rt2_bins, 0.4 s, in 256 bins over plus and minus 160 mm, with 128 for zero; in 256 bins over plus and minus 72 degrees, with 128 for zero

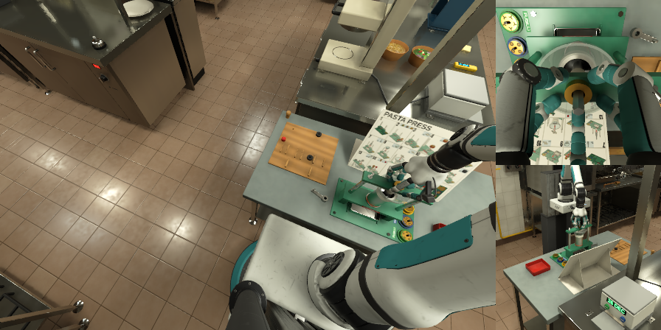R 455 -162 258, -1 1 -100, 80 59 0, 46, tips 0 -32 146, 29 -9 146, 19 26 146, -18 24 147, -30 -9 146. Base. Camera 1 213 890, 43 19 -88, 41 -91 0

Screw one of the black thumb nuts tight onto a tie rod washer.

0 137 137 160 128 128 131 182 128 129 128 128 128 128 128 128 128 128 128 128 130 128 128 128 128 128
